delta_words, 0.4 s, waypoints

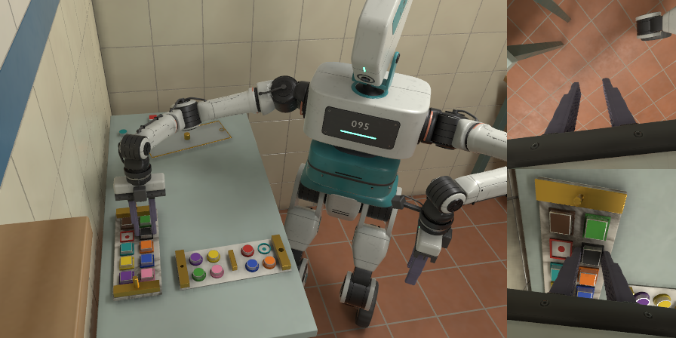R -254 980 886, 3 98 -17, 98 0 20, 35. L 429 901 705, 0 100 0, 35 0 94, 38. Base. Camera 1014, 3 64 76, 100 -5 0

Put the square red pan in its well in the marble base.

R up 8 open 9 B500500500
